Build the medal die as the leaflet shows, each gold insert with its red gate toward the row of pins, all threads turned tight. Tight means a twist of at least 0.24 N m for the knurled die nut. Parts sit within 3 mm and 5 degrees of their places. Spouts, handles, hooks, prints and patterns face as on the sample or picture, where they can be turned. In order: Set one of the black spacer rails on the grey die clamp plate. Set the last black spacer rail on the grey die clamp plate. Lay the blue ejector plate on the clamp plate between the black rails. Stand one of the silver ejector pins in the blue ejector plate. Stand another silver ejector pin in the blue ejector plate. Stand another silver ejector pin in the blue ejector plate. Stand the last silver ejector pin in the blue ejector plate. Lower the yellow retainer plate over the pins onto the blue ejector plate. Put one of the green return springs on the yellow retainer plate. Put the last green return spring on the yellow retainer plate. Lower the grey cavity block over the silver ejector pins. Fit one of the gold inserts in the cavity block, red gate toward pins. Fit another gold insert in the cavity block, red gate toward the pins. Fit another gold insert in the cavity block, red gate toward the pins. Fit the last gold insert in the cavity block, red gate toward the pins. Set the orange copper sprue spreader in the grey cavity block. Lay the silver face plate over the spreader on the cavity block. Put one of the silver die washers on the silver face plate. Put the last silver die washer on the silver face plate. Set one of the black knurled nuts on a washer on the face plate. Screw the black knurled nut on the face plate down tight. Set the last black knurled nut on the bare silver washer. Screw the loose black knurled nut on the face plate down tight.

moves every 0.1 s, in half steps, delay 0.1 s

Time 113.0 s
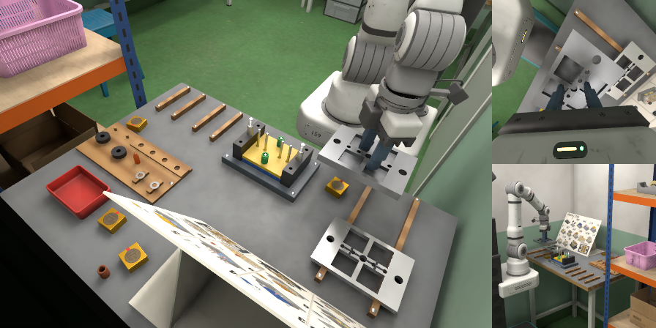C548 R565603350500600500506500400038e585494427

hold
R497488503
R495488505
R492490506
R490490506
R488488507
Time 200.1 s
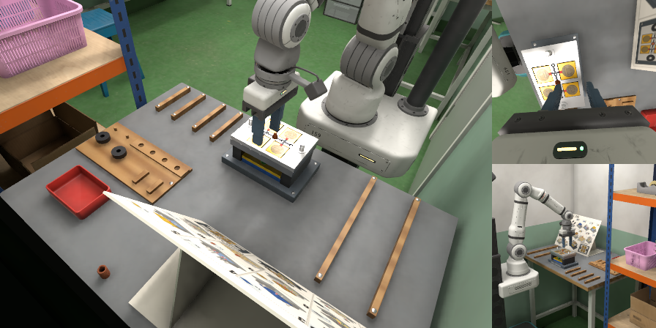C548 R513605367500600499441499420048e573496420

R396510512499434502500
R396512512502434501500
R395512514502434501500
R393510513499434502500
R396510512499434502500
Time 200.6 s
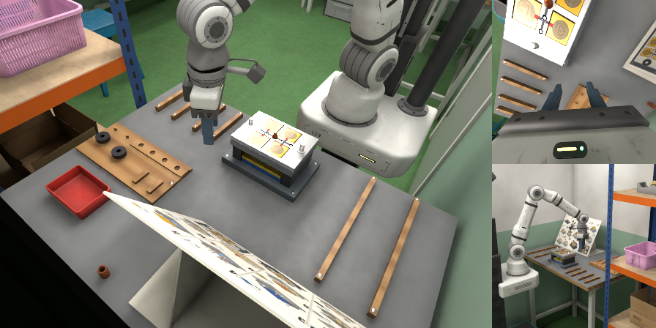C548 R484608371500600500498500400048e555501412

R396510512499434502500
R394512511499434502500
R396510512499434502500
R396510512499434502500
R398510512502436501500
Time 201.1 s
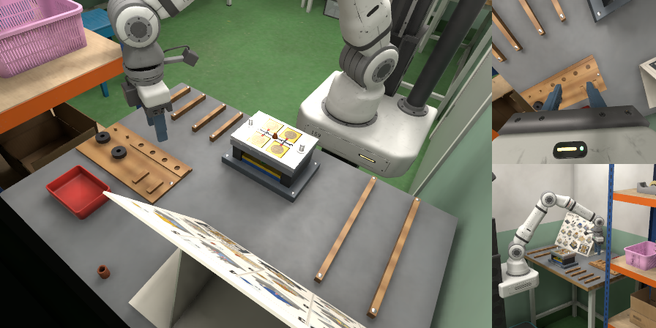C548 R456611374500600499557500418048e535511408

R406514513502442501500
R419518508499448502500
R440530507499454502500
R460542504499460502500
R479544503499472502500
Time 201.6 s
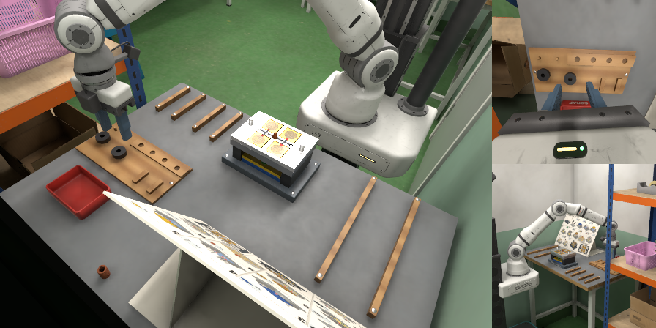C548 R434617377500600500589500455048e518525406

R491536502500486500500
R498520501500494500500
hold
R502500501
hold
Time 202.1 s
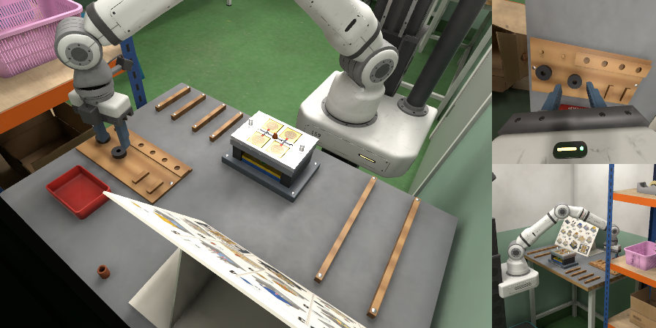C548 R432624377499600500594500465048e514529406

R501502498
R501518498
R502534501
R502540501
R500534500
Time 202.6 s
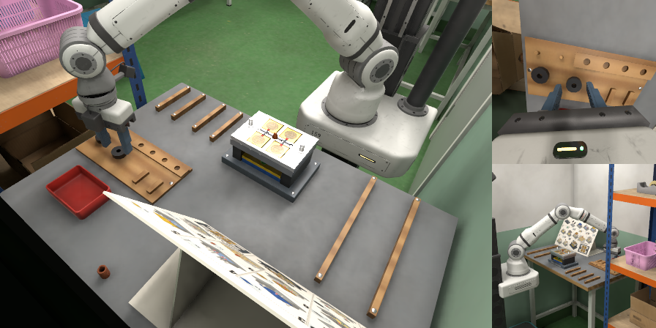C548 R433629377500600500594500465048e513530405

R500520500
hold
hold
R500498500500500500460
R500500500500500500460
R500500500500500500460
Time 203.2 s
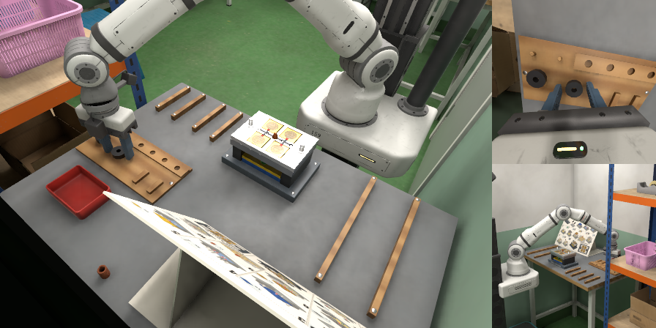C548 R432632377499600500594501465047e512532405

R502500501500500500463
hold
hold
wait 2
R502484501500496500500
R506470502500490500500
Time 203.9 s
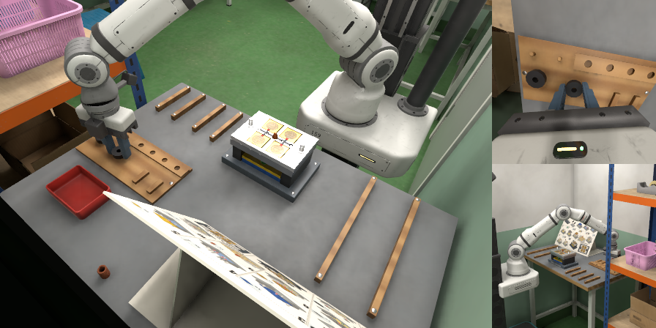C548 R433633377499600500594501465031e512532405

R520466501500484500500
R538470504500476500500
R563470506500464500500
R580468509500452500500
R593466508500446500500
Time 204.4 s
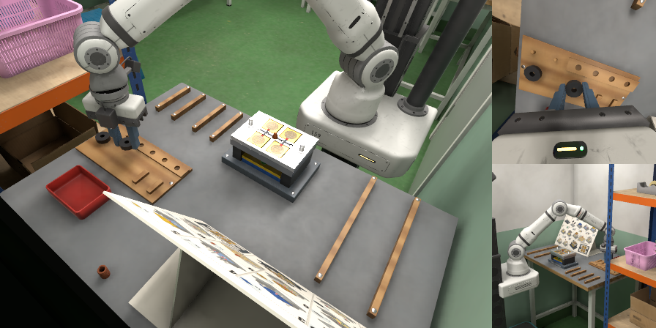C548 R441625378499600500599501484031e520523406

R599466509500444500500
R601466510501444498500
R601464510501444498500
R601464510501442498500
R601464510501442498500
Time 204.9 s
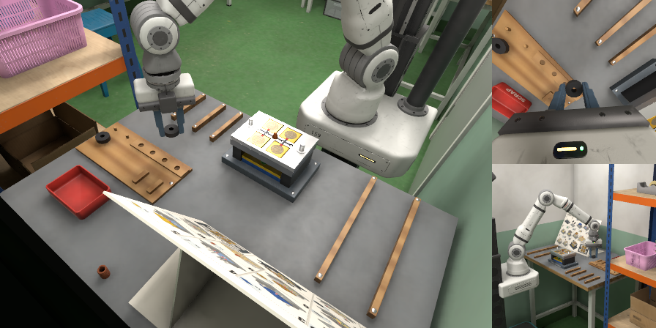C548 R467616380499600500593501536031e540507411

R599466509500444500500
R599466509500444500500
R599466509501444498500
R595466508501446498500
R581472507501454498500
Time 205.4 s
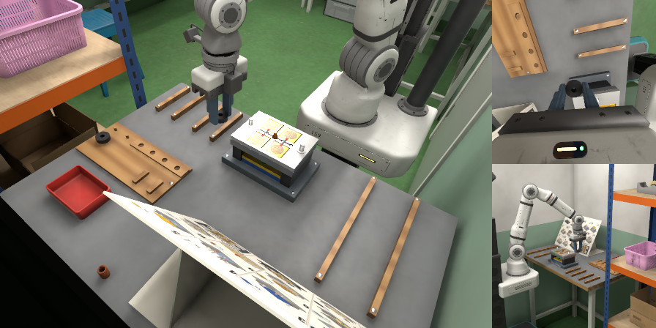C548 R494606382499600500562501579031e564497420

R563482506501464498500
R536498503501476498500
R516512500500488500500
R506514500500496500500
hold
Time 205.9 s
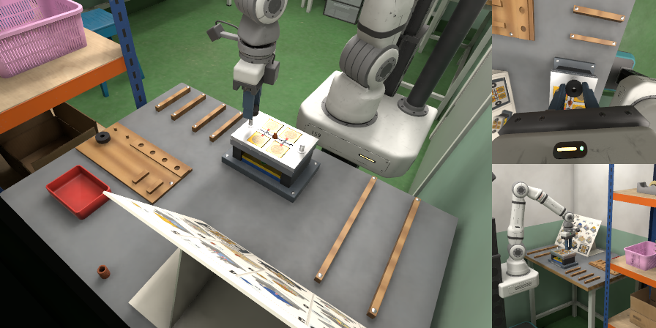C548 R509604384499600500536500593031e576495425

R498502499
hold
hold
hold
hold
R500504500
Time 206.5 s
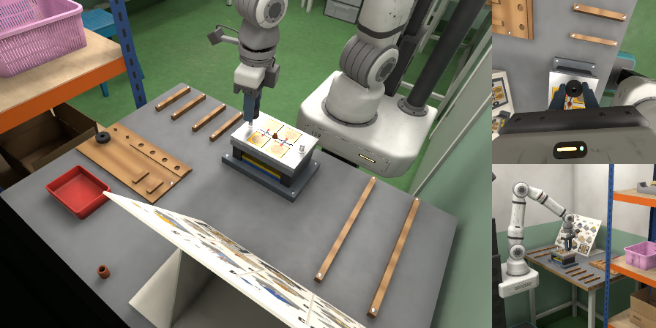C548 R509605384499600500536500593031e575495425

R500508500
R500510500
R500510500
R500510500
R500510500
